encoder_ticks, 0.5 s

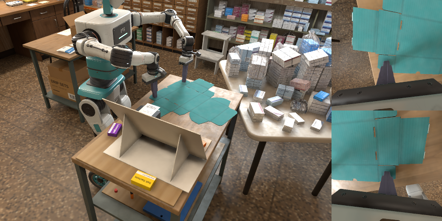R joints 97 27 -113 116 -93 61 -58, 362 -53 16, 0 14 -99, -56 -82 -12, 0. L joints 90 46 -105 98 -87 69 -140, 475 200 16, 1 -14 -99, -17 -98 14, 0. Torso joints 386. Base. Camera 819 -1245 811, -25 78 -58, 94 33 3
3155,2359,757,3370,991,2745,1388,0,3075,2573,856,3158,1061,2833,458,0,386,0,0,2048

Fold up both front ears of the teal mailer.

3147,2412,753,3316,1023,2743,1093,0,3072,2614,845,3270,1024,2822,716,0,385,0,0,2048
